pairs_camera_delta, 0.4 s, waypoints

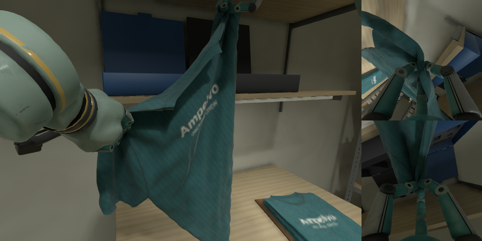R 110 -282 415, -39 16 91, -69 -70 -17, 5, tips 0 -16 143, 10 -6 146, -4 -1 146. L -132 21 362, 0 22 98, -83 -54 12, 0, tips 0 11 148, 5 -4 148, -5 -3 148. Base. Head -21 12. Camera 598, 0 -98 -21

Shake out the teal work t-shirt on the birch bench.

R: position x=+7 y=+17 z=+4 rotation rx=-3.8 ry=-0.8 rz=+2.3 grip=+35 thumb thumb_x=+0 thumb_y=+23 thumb_z=-14 index index_x=-44 index_y=-14 index_z=-41 middle middle_x=+36 middle_y=-19 middle_z=-39 | L: position x=-50 y=-55 z=-27 rotation rx=-2.0 ry=+0.2 rz=+12.9 grip=+53 thumb thumb_x=+0 thumb_y=-36 thumb_z=-27 index index_x=-39 index_y=+24 index_z=-43 middle middle_x=+39 middle_y=+23 middle_z=-43
